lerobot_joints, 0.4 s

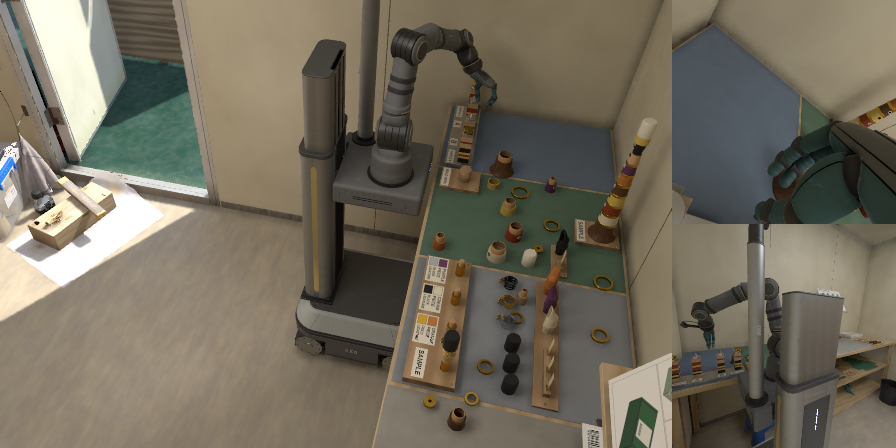R joints -90 6 -25 110 -38 66 101, 308 301 165, 0 0 -100, 94 -33 0, 23, tips 13 22 105, 21 57 106, 6 57 106. Torso joints 460. Base. Camera 268 -1530 1318, -18 69 -70, 97 25 1
{"j1.pos": -90.1, "j2.pos": 5.8, "j3.pos": -25.3, "j4.pos": 110.3, "j5.pos": -38.3, "j6.pos": 65.7, "j7.pos": 101.0, "grip.pos": 28, "thumb_x.pos": 12.5, "thumb_y.pos": 21.5, "thumb_z.pos": 105.2, "index_x.pos": 20.8, "index_y.pos": 56.8, "index_z.pos": 106.4, "middle_x.pos": 5.7, "middle_y.pos": 56.9, "middle_z.pos": 105.9, "t1.pos": 459.6, "forward.pos": 0.0, "left.pos": 0.0, "turn_left.pos": 0.0}

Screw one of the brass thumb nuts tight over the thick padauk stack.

{"j1.pos": -80.3, "j2.pos": -6.5, "j3.pos": -31.8, "j4.pos": 124.5, "j5.pos": -46.5, "j6.pos": 61.3, "j7.pos": 101.5, "grip.pos": 47, "thumb_x.pos": 12.5, "thumb_y.pos": 14.0, "thumb_z.pos": 104.2, "index_x.pos": 20.2, "index_y.pos": 64.1, "index_z.pos": 105.7, "middle_x.pos": 5.7, "middle_y.pos": 64.9, "middle_z.pos": 104.9, "t1.pos": 459.6, "forward.pos": 0.0, "left.pos": -0.1, "turn_left.pos": 0.0}
